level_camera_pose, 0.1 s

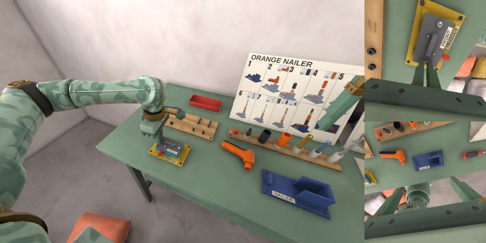R 321 169 154, 0 100 -1, 92 -1 -40, 110. L -89 401 326, -1 100 0, -34 -1 -94, 8. Base. Head 24 43. Camera 448, 0 69 73, 100 0 0
R580542288500600499592499460110 L478600331499600500466499406008 B500500500 E500500

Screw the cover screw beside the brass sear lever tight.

L478600332499600500428499431005
